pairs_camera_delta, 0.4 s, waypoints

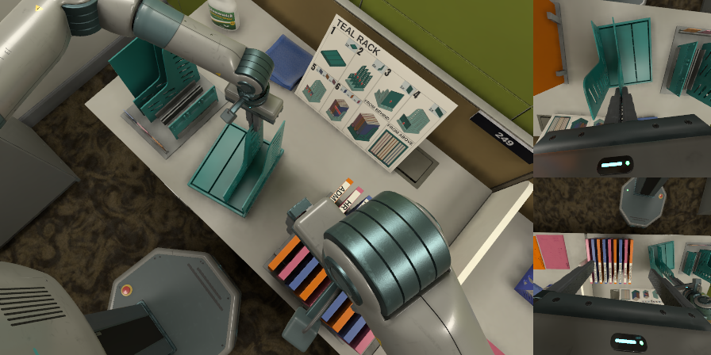R 86 124 517, 0 27 96, -63 -74 21, 128. L -30 -139 963, -1 27 96, -87 -48 12, 3. Camera 1139, 0 -27 -96

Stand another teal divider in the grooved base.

R: position x=+0 y=+0 z=+0 rotation rx=+0.0 ry=+0.0 rz=+0.0 | L: position x=+0 y=+0 z=-1 rotation rx=-0.2 ry=+0.1 rz=+0.0 grip=+21
